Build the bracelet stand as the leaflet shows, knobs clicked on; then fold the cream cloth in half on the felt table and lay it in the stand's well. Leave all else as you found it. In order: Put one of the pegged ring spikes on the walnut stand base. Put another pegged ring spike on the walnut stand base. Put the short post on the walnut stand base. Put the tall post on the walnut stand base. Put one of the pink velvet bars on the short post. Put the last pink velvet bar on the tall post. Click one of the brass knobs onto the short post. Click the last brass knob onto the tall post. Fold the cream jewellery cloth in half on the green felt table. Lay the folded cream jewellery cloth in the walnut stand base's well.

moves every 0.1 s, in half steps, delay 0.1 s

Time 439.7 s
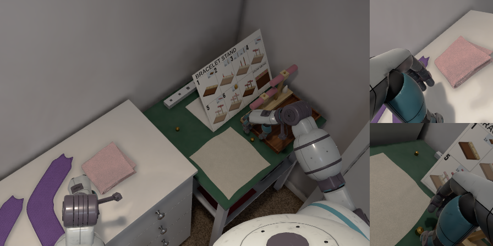C557 R574821449498600502417497556042t521527653i530589655m505589655e643800339 L422773354500600500551500414060t521482653i530402654m506402654e425799251

R500522500t500503500i500498500m501498500
R500544500t500506500i500495500m501495500
R500558497t500506500i500495500
R500550500500500500500t500505500i500495500m500495500
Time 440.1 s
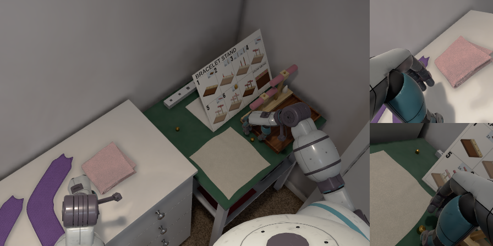C557 R574826449498600501417497556037t522530653i530587655m506587655e642801337 L422773354500600500551500414060t521482653i530402654m506402654e425799251

R500542500t500501500i500499500m500499500
R500530500t500506499i500495499m500498499
R501516499t500501500i500498500m500498500
R501506499t500504499i500497499
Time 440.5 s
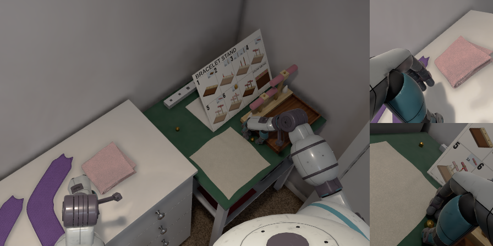C557 R574835449498600501417497556026t522536653i530581654m506583654e641802335 L422773354500600500551500414060t521482653i530402654m506402654e425799251

Rt500498500i500501500m500500501
Rm499500500
Ri500501501
Rt500502501i500498501m500496500
R497500500t500504500i500496500m500495500
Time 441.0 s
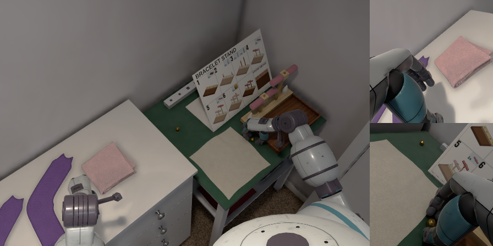C557 R574835448498600501417497556026t522535653i530581655m505581655e641802335 L422773354500600500551500414060t521482653i530402654m506402654e425799251

Rt500504500i500494500m500495500
Rt500505500i500494500m500495500
Ri500495500m500495500
Rt500504500i500494500m500495500
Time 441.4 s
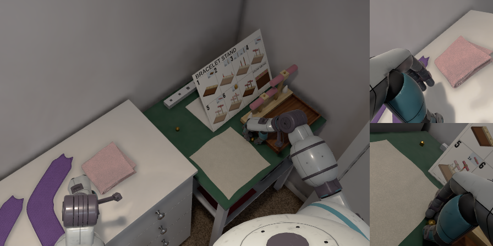C557 R574835448498600501417497556015t522540653i530575655m506575655e641803335 L422773354500600500551500414060t521482653i530402654m506402654e425799251

Rt500504500i500494500m500494500
Rt499502500i500494500m500494500
Rt500503499i500497499m500499499
R500500500t501511497i500494497m501498498
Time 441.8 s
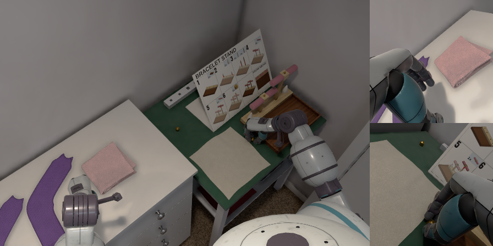C557 R574835448498600501417497556008t522541654i530569655m505570655e641802335 L422773354500600500551500414060t521482653i530402654m506402654e425799251

Rt501518494i500491496m501496497
Rt502519494i500490496m501494497
Rt501511497i499494498m500495498
Rt500510497i499495498m500492497
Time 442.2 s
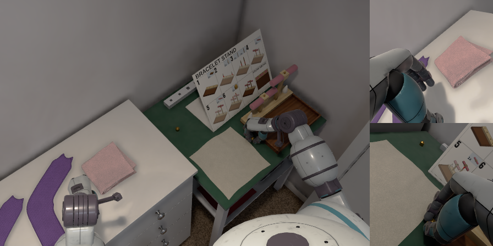C557 R574835448498600501417497556002t523546652i530565653m506573655e641802335 L422773354500600500551500414060t521482653i530402654m506402654e425799251

Ri499497499m501491496
Rm501491496
hold
hold
hold
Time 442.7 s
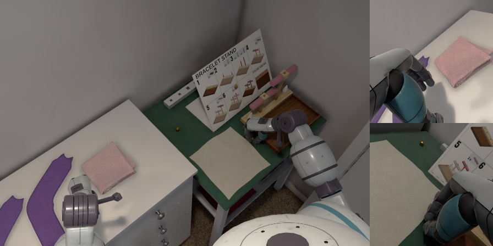C557 R574835448498600501417497556003t523546652i530566653m505572655e641802335 L422773354500600500551500414060t521482653i530402654m506402654e425799251

hold
R500472500e499498507
R501442501
R501408504t498510497m501490496
R501392504
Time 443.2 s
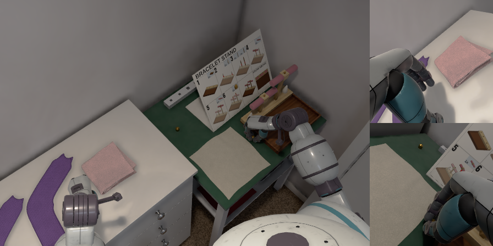C557 R574828449498600502417497556003t523546652i530566653m505572655e642801338 L422773354500600500551500414060t521482653i530402654m506402654e425799251

R503380508t498511496i500496498e515470548
R504380513t499513495i500495498m501490495e509468556
R507382524t499515495i500494498m501489495e506462565
R512386537t499515495e506456573
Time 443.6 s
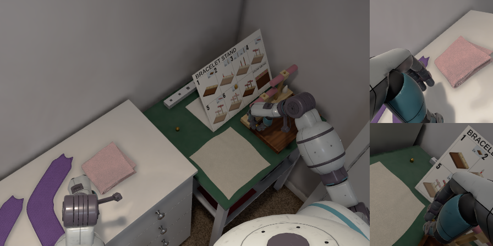C557 R575804451498600502417497556002t523546652i530565653m505572655e645794348 L422773354500600500551500414060t521482653i530402654m506402654e425799251

R520404559m501489494e502450581
R526432579e495450582
R532468599e486454576
R535500607
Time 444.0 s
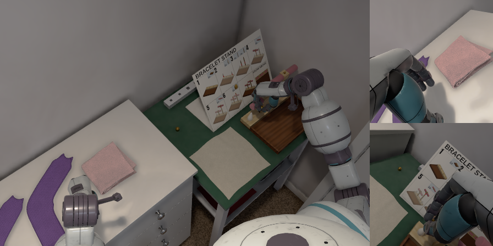C557 R578788461498600501417498556002t523546652i530565653m505572655e644787360 L422773354500600500551500414060t521482653i530402654m506402654e425799251

R533526600500500500500
R526532582500500500500
R516538549
R507538521
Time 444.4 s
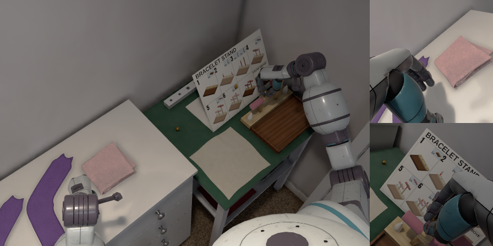C557 R585791482497600500417498555002t523546652i530565653m505572655e640779373 L422773354500600500551500414060t521482653i530402654m506402654e425799251

R501526504
R500510500
hold
hold
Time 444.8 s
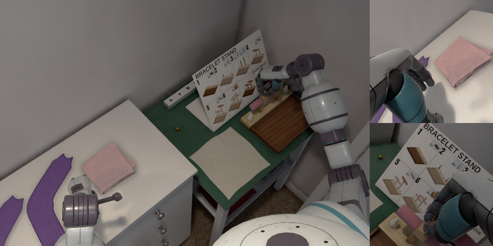C557 R585795484498600500417498555002t523546652i530565653m505572655e640780372 L422773354500600500551500414060t521482653i530402654m506402654e425799251

Rt498514495i499495498m501488494
hold
hold
R500502500
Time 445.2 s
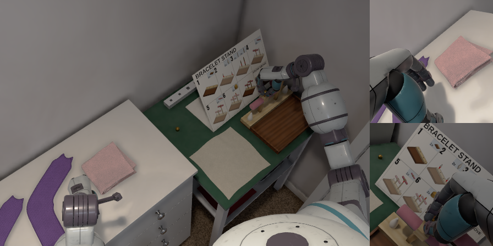C557 R585796484498600501417498555002t523546652i530565653m505572655e640780372 L422773354500600500551500414060t521482653i530402654m506402654e425799251

R501504499501500499500
R503508500
R503510500
R500510500
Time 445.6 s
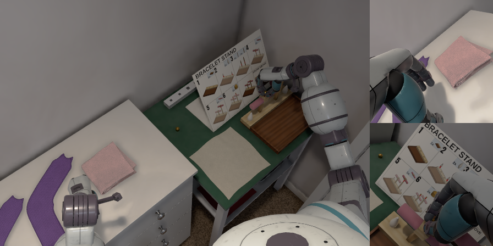C557 R585797484498600501417498555002t523546652i530565653m504572655e640781371 L422773354500600500551500414060t521482653i530402654m506402654e425799251

R500510500
R500510500
R500510500t497514495i500496498m502487494
R500508500
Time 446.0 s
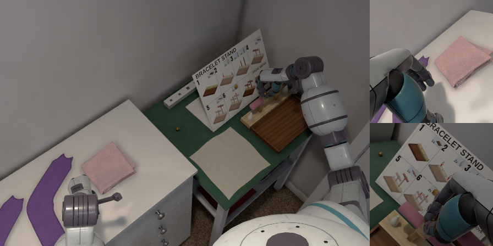C557 R585799484498600501417498555002t523546652i530565653m504572655e640782371 L422773354500600500551500414060t521482653i530402654m506402654e425799251

hold
hold
R500504500
R500508500
R500514500
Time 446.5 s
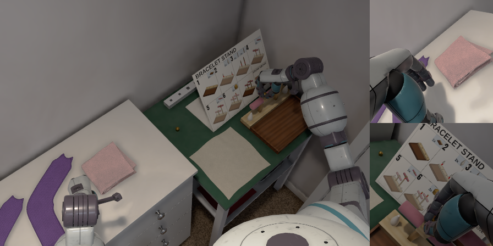C557 R585799484498600501417498556002t523546652i530565653m505572655e640782371 L422773354500600500551500414060t521482653i530402654m506402654e425799251

R500516500
R500516500
R501518501
R500518503t496514495i499497499m502488494
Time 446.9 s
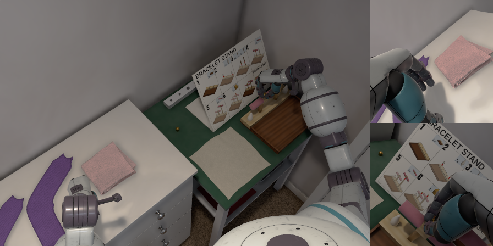C557 R585799483498600502417497556002t523546652i530565653m505572655e640782370 L422773354500600500551500414060t521482653i530402654m506402654e425799251

R501520501
hold
hold
Rt501515495i500492497m500491497
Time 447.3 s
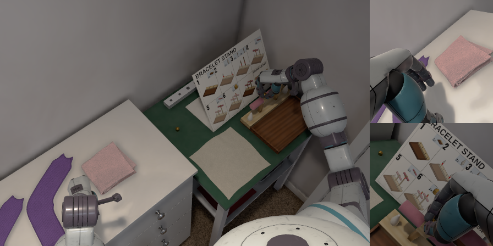C557 R585800483498600502417497556002t522546652i530565653m506573654e640782370 L422773354500600500551500414060t521482653i530402654m506402654e425799251

hold
hold
R500506503500500500500t500507498i499497499m501496499
R500512503t499500500i500502501m501500500
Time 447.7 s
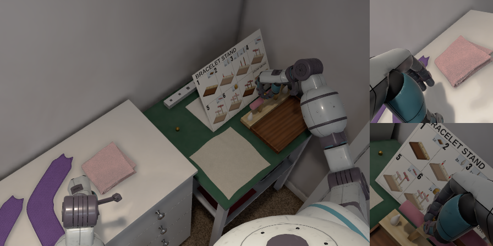C557 R585800484498600502417497556001t523547652i530563652m505573655e640782370 L422773354500600500551500414060t521482653i530402654m506402654e425799251

R500518500497500500500t499499500m501500500
R500516500t499499500i500503500m501500499
Rt499499500i500503500m500501500
Ri500503500
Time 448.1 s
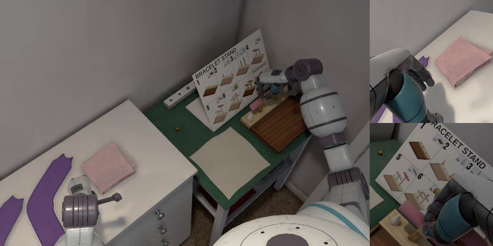C557 R585800484498600502417497556006t523544653i530565653m506574654e640782370 L422773354500600500551500414060t521482653i530402654m506402654e425799251

Rt499496500i500507501m500506501
Rt498490500i500516502m500510501
Rt498485500i499523502m500515501
Rt499486500i499527501m501517501
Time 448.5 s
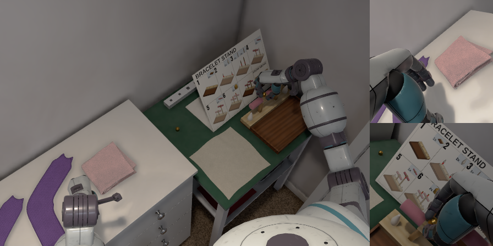C557 R585801484498600502417497556024t522535653i530577653m506582654e640782370 L422773354500600500551500414060t521482653i530402654m506402654e425799251

Rt500492500i499524499m501516500
Ri500514500m500504500
Ri501497501m500497500
Ri501491501m500494500
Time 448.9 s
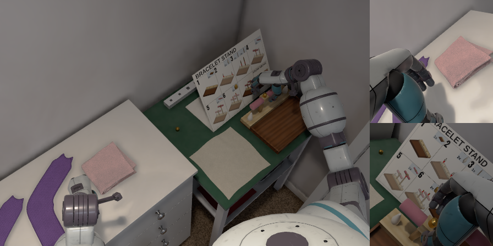C557 R585802484498600501417498556049t522527653i529598654m506593654e639782370 L422773355500600500551500414060t521482653i530402654m506402654e425799251

Ri501491501m500496500
hold
Ri500498500
hold
R500488500
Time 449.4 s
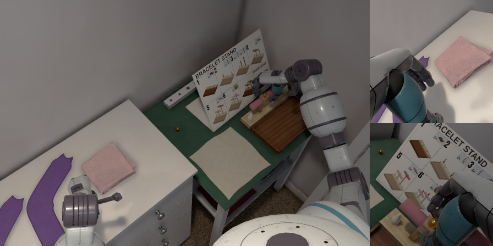C557 R585802484498600501417498556042t522527653i530589655m506589654e639782370 L422773354500600500551500414060t521482653i530402654m506402654e425799251

R500462500
R490434490
R472422475
R446444455
